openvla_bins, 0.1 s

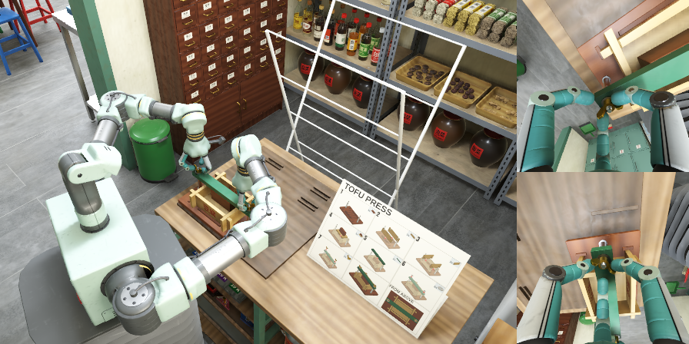R -38 102 1474, -1 72 69, -99 9 -11, 28, tips 0 -22 147, 19 12 147, -19 11 147. L -217 -13 1614, -1 72 69, 71 49 -50, 28, tips 0 22 132, 19 -11 133, -20 -11 132. Base. Camera 1243, 1 -72 -69

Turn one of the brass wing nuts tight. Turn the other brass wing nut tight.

130 128 128 127 160 156 50 128 128 128 128 128 128 128 128 128 130 129 127 128 159 158 51 128 128 128 128 128 128 128 128 128 128 128 128
